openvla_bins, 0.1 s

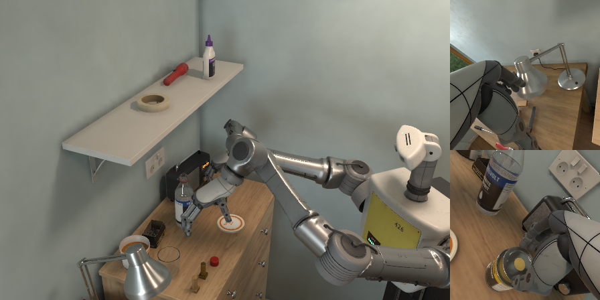R -21 139 1966, -3 87 50, -99 4 -12, 50, tips 13 18 134, 26 82 135, 7 86 136, -11 46 60. L -50 199 1238, -2 87 50, 92 -17 34, 104, tips 9 10 133, 25 -112 135, 7 -113 135, -11 -113 131. Camera 1211, 2 -87 -50

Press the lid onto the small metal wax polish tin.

127 129 129 128 128 128 87 128 128 128 128 128 128 128 128 128 128 128 128 128 128 128 128 128 128 255 128 128 128 128 128 128 128 128 128 128 128 128
